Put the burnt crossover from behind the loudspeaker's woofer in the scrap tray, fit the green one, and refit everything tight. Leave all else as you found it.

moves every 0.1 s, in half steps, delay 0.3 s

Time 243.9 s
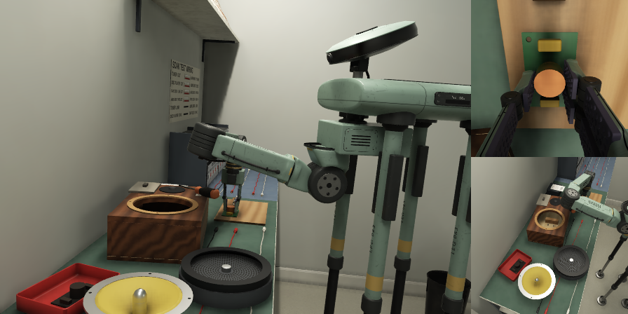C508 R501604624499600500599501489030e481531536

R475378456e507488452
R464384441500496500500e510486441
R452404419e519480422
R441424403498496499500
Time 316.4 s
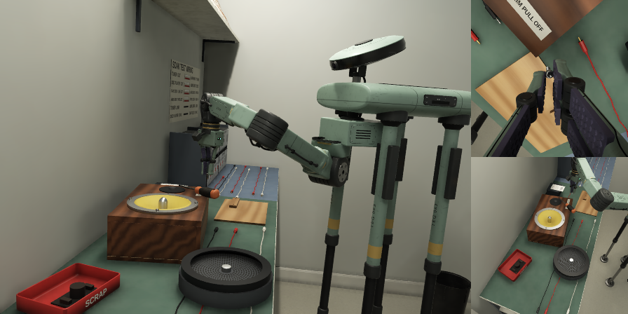C508 R476566605500600500419500558007e524519530

R426512391498422501500
R432526401498428501500
R445532419499442502500
R459528443499458502500
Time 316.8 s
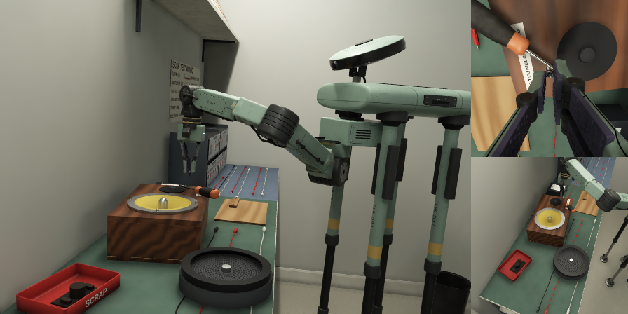C508 R460561580501600500400501499007e531516527

R479518471499478502500
hold
hold
R500500500
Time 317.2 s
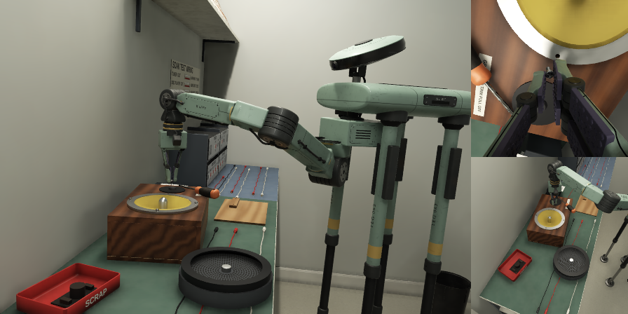C508 R450567564501600500408501462007e530518526

R500502500
R501516498e497514495
R501530496
R501532496
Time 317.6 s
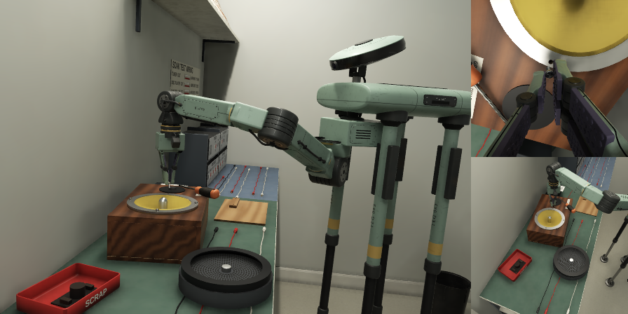C508 R449567564500600500408500461007e530518526

R501526498
hold
R500514500
hold
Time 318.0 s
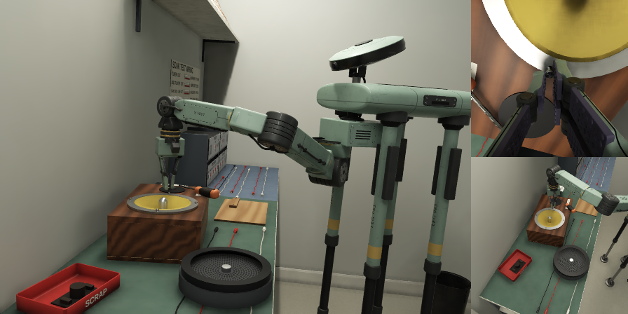C508 R449572563500600500408500461007e530521524

R500514500501500498500
R500512500
R500500500
R500488500
R500476500
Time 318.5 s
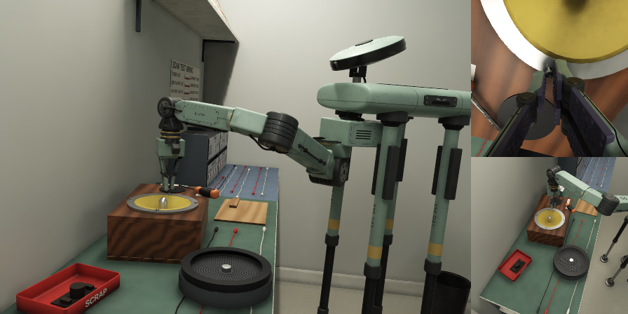C508 R449572563500600499408499461007e530521524

R501470502
R499480502
hold
hold
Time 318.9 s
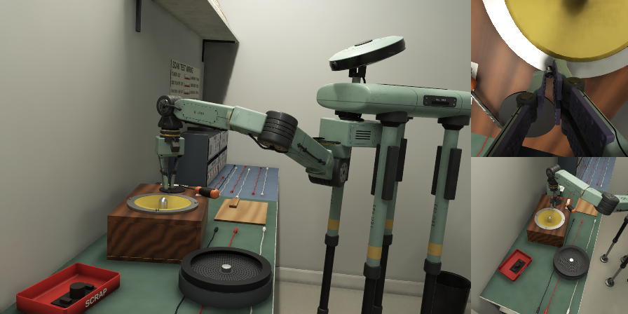C508 R449569563500600500408500461007e530519525

hold
R498516499
R496530499
R496534499
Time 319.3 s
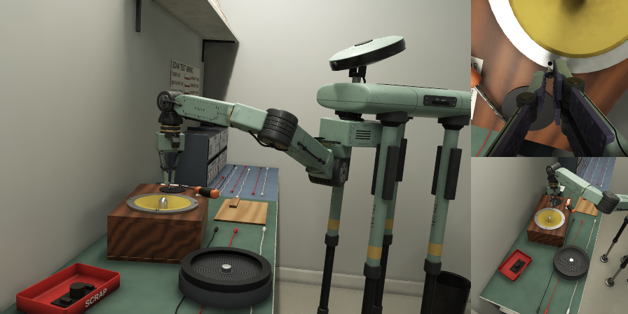C508 R449567563500600500408500461007e530519526

R500526500
R500514500
hold
R500500500
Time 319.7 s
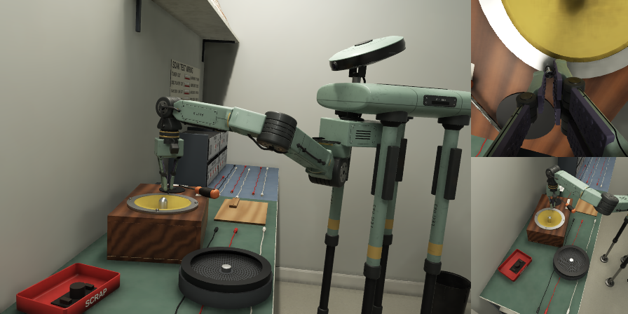C508 R449573563501600500408500461007e530521525

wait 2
R500504500
R502510501500508500500
R504510501500546500500
R506506502500590500500
